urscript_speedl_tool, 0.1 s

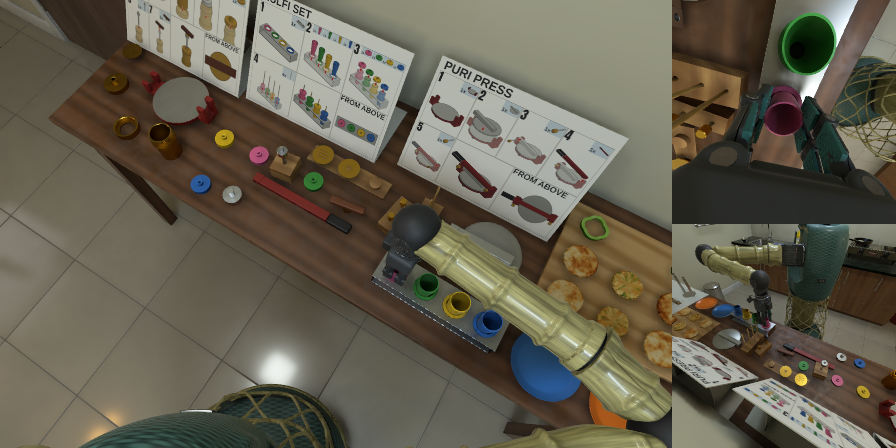R 130 952 285, 0 100 0, -54 0 -84, 40. Base. Camera 1043, -1 93 38, 100 1 0

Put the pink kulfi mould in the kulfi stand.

speedl(in_tool([0.000, 0.000, 0.000, 0.00, 0.00, 0.00]), a=5)
rq_move(133)
set_base([0.000, 0.000, 0.00])
